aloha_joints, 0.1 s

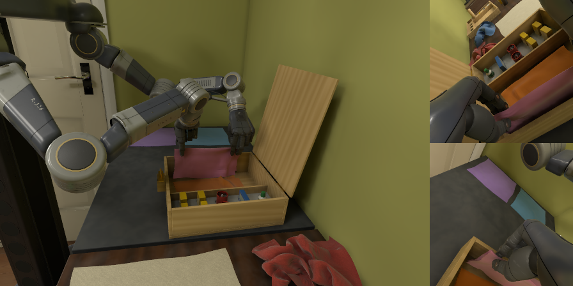R joints 14 55 -64 79 79 -82 -54, 432 55 120, 0 0 -100, -29 96 0, 0, tips 15 38 125, 16 52 126, 6 45 63, -10 43 56, -22 41 51. L joints 19 57 -43 55 66 -80 -57, 606 98 110, 0 0 -100, -30 96 0, 0, tips 15 -34 124, 24 -48 125, 6 -48 125, -10 -43 56, -22 -41 51. Torso joints 563. Base. Camera 579 -656 469, -5 91 -40, 100 8 5
[0.329, 0.990, -0.746, 0.960, 1.156, -1.395, -0.993, 0.00, 0.015, -0.034, 0.124, 0.024, -0.048, 0.125, 0.006, -0.048, 0.125, -0.010, -0.043, 0.056, -0.022, -0.041, 0.051, 0.239, 0.959, -1.117, 1.375, 1.380, -1.434, -0.940, 0.00, 0.015, 0.038, 0.125, 0.016, 0.052, 0.126, 0.006, 0.045, 0.063, -0.010, 0.043, 0.056, -0.022, 0.041, 0.051, 0.563, 0.000, 0.000, 0.000]

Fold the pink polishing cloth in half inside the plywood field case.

[0.299, 0.990, -0.746, 0.928, 1.151, -1.367, -0.998, 0.00, 0.016, -0.047, 0.119, 0.022, -0.042, 0.122, 0.005, -0.043, 0.122, -0.010, -0.043, 0.055, -0.021, -0.041, 0.051, 0.271, 0.942, -1.120, 1.370, 1.379, -1.441, -0.980, 0.00, 0.017, 0.058, 0.117, 0.020, 0.032, 0.117, 0.006, 0.045, 0.063, -0.010, 0.044, 0.056, -0.021, 0.041, 0.051, 0.563, 0.000, 0.000, 0.000]
